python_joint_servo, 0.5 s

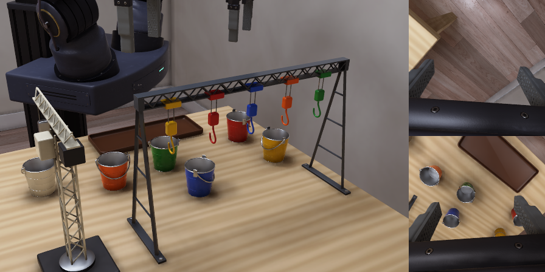R joints 18 5 -7 89 -18 78 -25, 371 -443 223, 0 0 -100, -3 100 0, 96. L joints -42 42 -4 80 -14 71 45, 442 -63 157, 0 0 -100, 0 100 0, 110. Torso joints 444. Camera 724 -1144 426, -29 85 -44, 94 33 2
right.servo_j([0.309, 0.079, -0.126, 1.548, -0.310, 1.368, -0.429])
right.gripper.move(0.096)
left.servo_j([-0.728, 0.738, -0.069, 1.395, -0.239, 1.241, 0.777])
left.gripper.move(0.110)
torso.move(0.444)

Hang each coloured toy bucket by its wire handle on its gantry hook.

right.servo_j([0.281, 0.299, -0.070, 1.446, -0.291, 1.232, -0.593])
right.gripper.move(0.072)
